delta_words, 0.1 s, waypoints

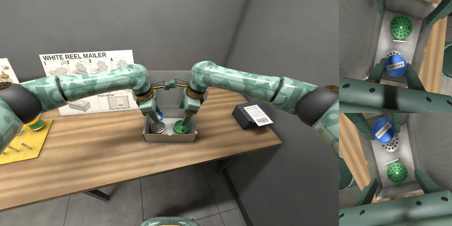R 57 451 371, -26 97 -1, 0 1 100, 89. L -54 457 370, 27 96 0, 0 0 -100, 47. Base. Head 0 50. Camera 566, 0 77 64, 100 0 0

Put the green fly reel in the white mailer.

R right 0 tipaway 0 L down 63 away 1 tipaway 0 close 10 B500500500 E501500
